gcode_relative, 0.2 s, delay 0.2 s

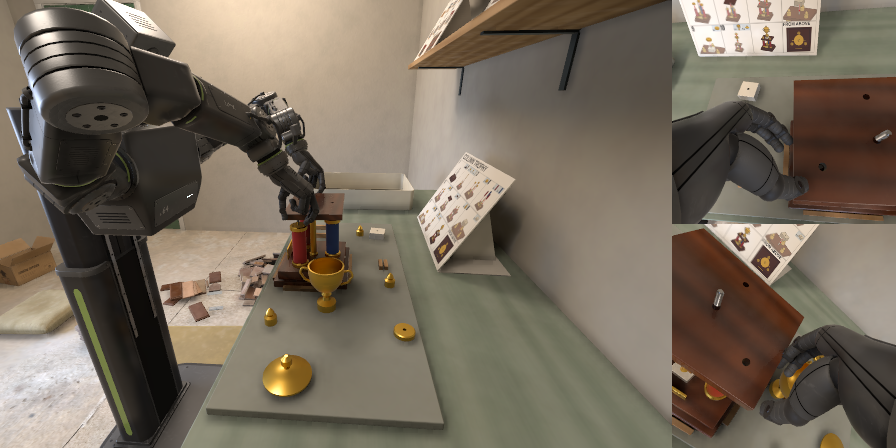R 438 -78 199, -14 6 -99, 99 1 -14, 36, tips 13 15 105, 20 64 105, 5 63 105, -8 34 56, -18 33 50. L 438 109 203, -12 -53 -84, -84 -40 37, 36, tips 13 -15 105, 20 -63 105, 5 -64 105, -8 -33 56, -18 -32 50. Base. Camera 567 -709 440, -6 93 -37, 100 6 0

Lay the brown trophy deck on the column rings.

T1 G91 G1 X0.0 Y0.0 Z0.0 A0.0 B0.0 C0.0 S37.0
T2 G91 G1 X0.0 Y0.0 Z0.0 A0.0 B0.0 C0.0 S20.8
T2 M100 (thumb) 0.2 0.5 -1.0
T2 M100 (index) -0.1 -1.1 1.0
